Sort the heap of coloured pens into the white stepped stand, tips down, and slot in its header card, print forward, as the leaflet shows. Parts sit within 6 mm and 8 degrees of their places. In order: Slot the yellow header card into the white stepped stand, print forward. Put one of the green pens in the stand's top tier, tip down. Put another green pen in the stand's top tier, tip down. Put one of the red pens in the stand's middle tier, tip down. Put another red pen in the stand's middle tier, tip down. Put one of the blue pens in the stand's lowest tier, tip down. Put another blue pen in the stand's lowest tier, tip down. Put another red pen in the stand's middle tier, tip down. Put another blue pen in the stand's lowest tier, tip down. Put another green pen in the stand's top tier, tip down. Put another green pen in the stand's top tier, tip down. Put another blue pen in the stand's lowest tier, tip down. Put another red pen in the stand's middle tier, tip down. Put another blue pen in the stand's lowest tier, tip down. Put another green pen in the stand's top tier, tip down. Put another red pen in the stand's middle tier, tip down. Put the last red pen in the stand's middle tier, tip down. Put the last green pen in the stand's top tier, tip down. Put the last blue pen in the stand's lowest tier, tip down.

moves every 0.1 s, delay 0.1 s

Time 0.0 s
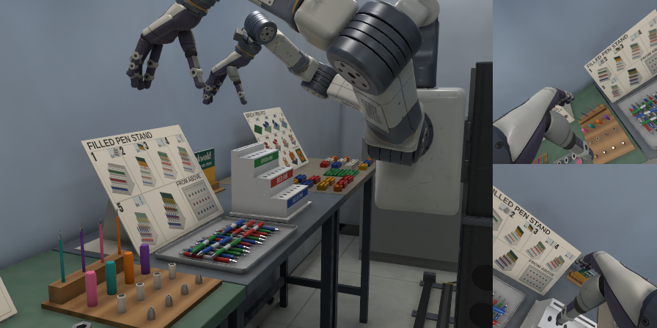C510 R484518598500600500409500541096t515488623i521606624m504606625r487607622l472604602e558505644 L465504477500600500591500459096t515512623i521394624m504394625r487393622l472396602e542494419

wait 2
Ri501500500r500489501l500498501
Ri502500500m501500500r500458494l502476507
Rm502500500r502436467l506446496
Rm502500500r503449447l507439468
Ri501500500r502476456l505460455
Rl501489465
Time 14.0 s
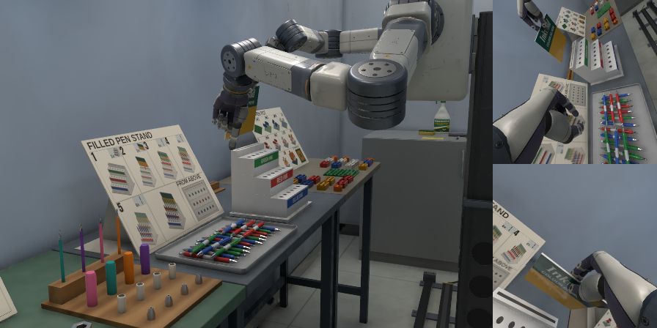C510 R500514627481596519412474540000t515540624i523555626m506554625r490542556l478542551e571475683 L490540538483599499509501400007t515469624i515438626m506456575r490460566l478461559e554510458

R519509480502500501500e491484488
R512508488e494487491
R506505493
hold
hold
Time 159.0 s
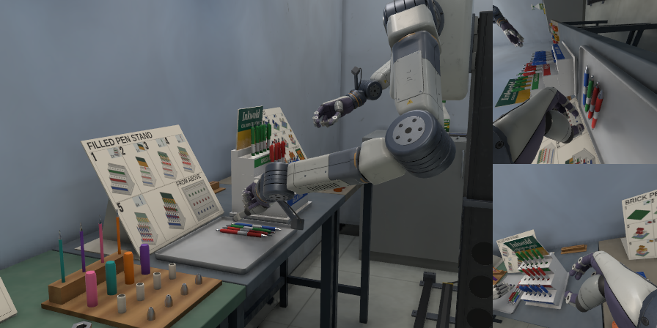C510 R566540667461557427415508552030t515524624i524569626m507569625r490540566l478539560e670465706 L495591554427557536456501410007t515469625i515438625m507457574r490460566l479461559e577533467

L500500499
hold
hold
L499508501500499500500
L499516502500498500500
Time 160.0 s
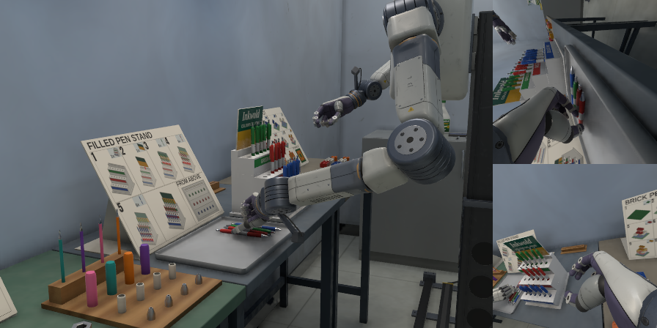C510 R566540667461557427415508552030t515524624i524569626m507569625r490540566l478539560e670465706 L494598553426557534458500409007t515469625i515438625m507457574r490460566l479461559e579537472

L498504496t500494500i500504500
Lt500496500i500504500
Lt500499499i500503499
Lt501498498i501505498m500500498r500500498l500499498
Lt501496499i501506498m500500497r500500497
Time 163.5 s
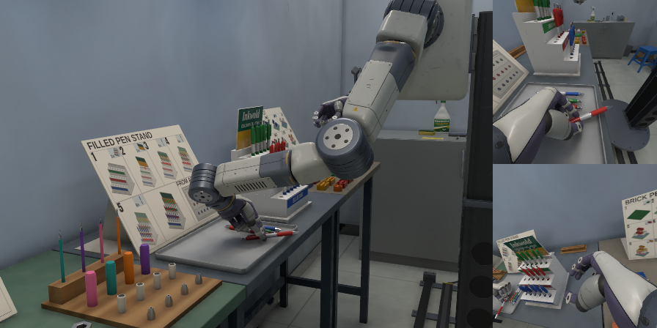C510 R566540667461557427415508552030t515524624i524569626m507569625r490540566l478539560e670465706 L508598542557582496493500400001t515464625i516441626m506457574r490460566l479461560e548538490

Lt501493498i501507498m500500497r500500497
Li501506499l500500497
Lm500500497r500500497
hold
L500497500t500495499m500500498r500499498l500499499
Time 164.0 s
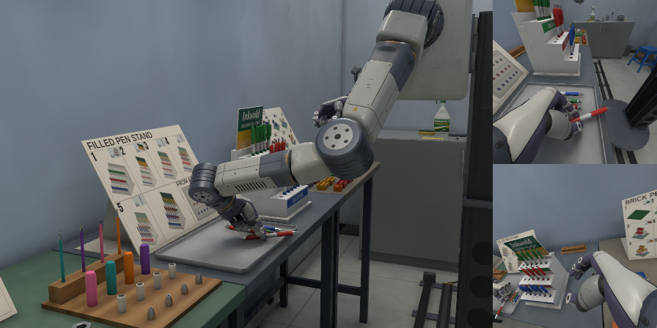C510 R566540667461557427415508552030t515524624i524569626m507569625r490540566l478539560e670465706 L508598542557582496493500400000t515464625i516442626m506456570r490460562l479461557e548538490

L501493500501500500500i500505499
L501484503503502503500t500496499m501500500r500499500
L502474508506505506500i500504499m500500501r500500501l500500501e507499492
L503463515511509512500e508499491
L505456522516513516500m500500502r500500502e509500491
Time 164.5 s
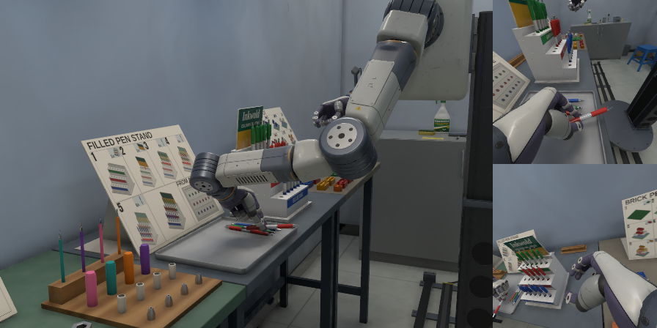C510 R566540667461557427415508552030t515524624i524569626m507569625r490540566l478539560e670465706 L509591544552585498489505401000t515464625i516442626m506456570r490459562l478460556e549537488

L506453526520517520500e508500492
L507452529523519523500i501503499l501501501
L507452530525520524500
L507453530525520524500
L507455531524520524500t500497499
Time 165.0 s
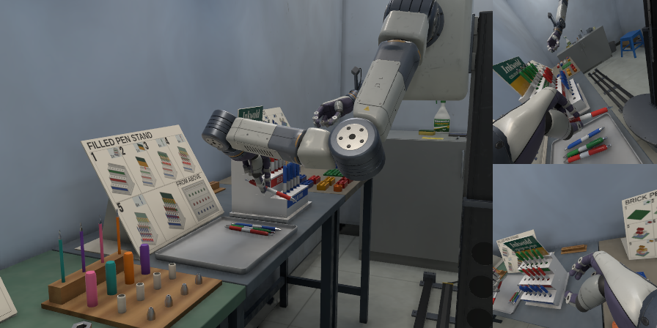C510 R566540667461557427415508552030t515524624i524569626m507569625r490540566l478539560e670465706 L511568558521596521454528416000t515464625i516442626m507456571r491459564l479461558e552537485

L507458532524519524500e499507512
L506466534524519524500m500500501e500510517
L506474536525520524500t501496499e499511521
L505481538525520524500e499511524
L505488540524520524500
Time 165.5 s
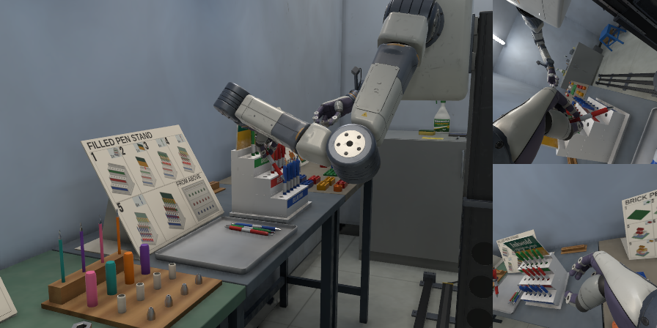C510 R566540667461557427415508552030t515524624i524569626m507569625r490540566l478539560e670465706 L513550576496583556418529450000t515464625i516442626m507456572r491459564l479461558e552541491

L505493541523518524500
L505497541522517523500
L504500538519515519500
L503502533515513516500
L502504526511509511500
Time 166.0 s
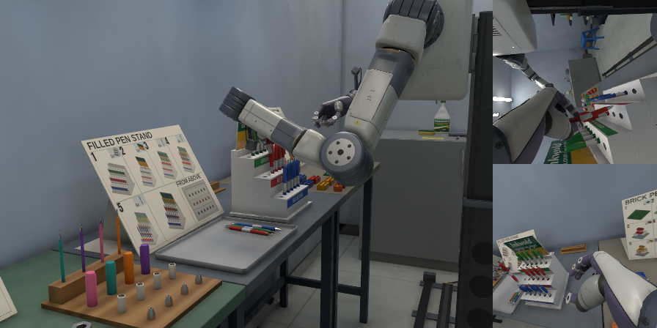C510 R566540667461557427415508552030t515524624i524569626m507569625r490540566l478539560e670465706 L515547597491554584402508484000t515464625i516442626m507456572r491459564l479461558e551545503

L501505517506505506500
L501504509503502503500
hold
L500501501
hold
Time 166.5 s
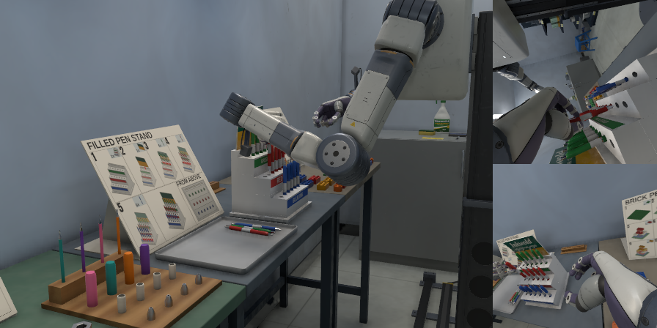C510 R566540667461557427415508552030t515524624i524569626m507569625r490540566l478539560e670465706 L516548603492546589400500491000t515464625i516442626m507456572r491459564l479461558e551547509

L500500500
L500500500
L500502499e503502502
L500506499
L500511500
L499516501499500500500
L499523502498500500500
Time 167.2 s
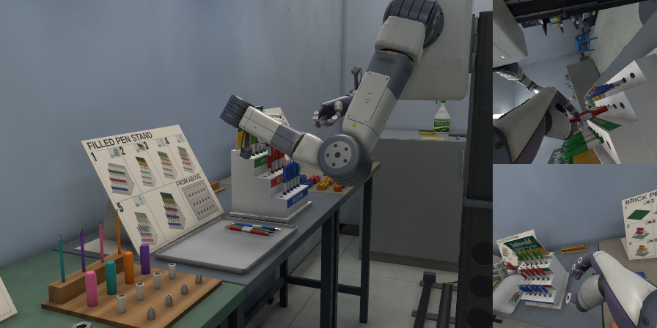C510 R566540667461557427415508552030t515524624i524569626m507569625r490540566l478539560e670465706 L516550603492546588400500491000t515464625i516442626m507456572r491459564l479461558e552547509

L499527502496500499500
L500525501
L500518500t500498499i500503499
L500511500t500499500i500501500
L500506500t500501500i500499500
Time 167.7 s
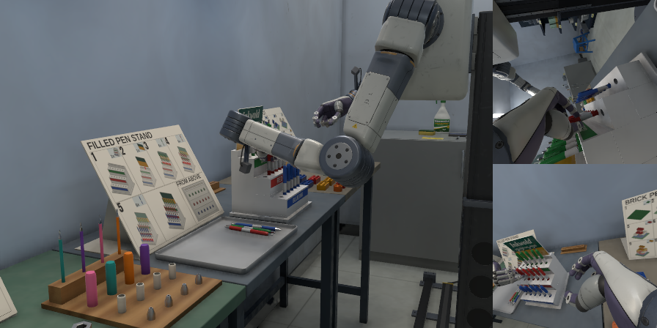C510 R566540667461557427415508552030t515524624i524569626m507569625r490540566l478539560e670465706 L515561604493549587400501491000t515464625i516442626m507456572r491459564l479461558e553548510

Lt500503500i500496500
Lt500505500i499494500
Li499496500m500500501r500500501l500500501
Lt500502499i499499499r500500502
Li500501499m500500501l500500502
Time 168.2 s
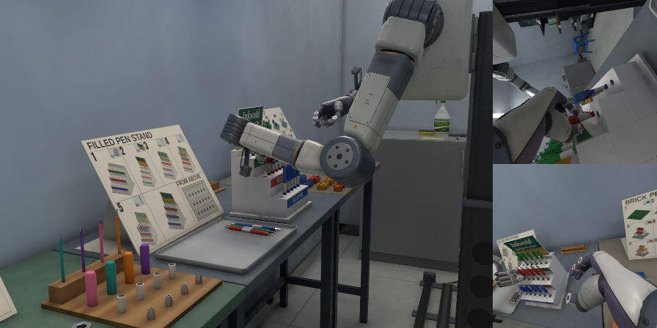C510 R566540667461557427415508552030t515524624i524569626m507569625r490540566l478539560e670465706 L515563604493549587400501491008t515469625i515437626m507456573r491459564l479461558e553548510

Lm500500501
L500498497
L500495493
L500494484499496499500
L500496475498491498500e516502480
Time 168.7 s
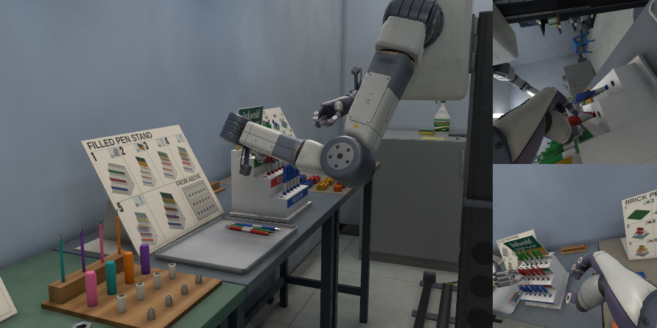C510 R566540667461557427415508552030t515524624i524569626m507569625r490540566l478539560e670465706 L515562602492549587400500491007t515469624i515438625m507456574r491459566l479461560e553548509

L498505464497483496500e530503470
L495516456496475495500e543503464
L491528451496468496500e555502462
L488536450496463498500e562502470
L485542449496461500500e565501480
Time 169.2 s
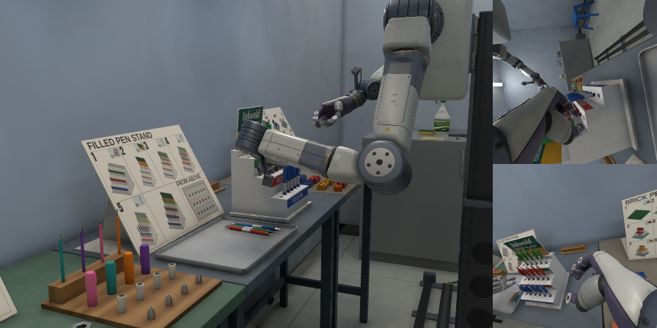C510 R566540667461557427415508552030t515524624i524569626m507569625r490540566l478539560e670465706 L512569582464556575411505454007t515469624i515438625m507456574r491459566l479461560e569549494

L483544451497462501500e562501493
L484542456497467502500e552501502
L486537462497473502500
L490527472498482502500
L493519481499490501500
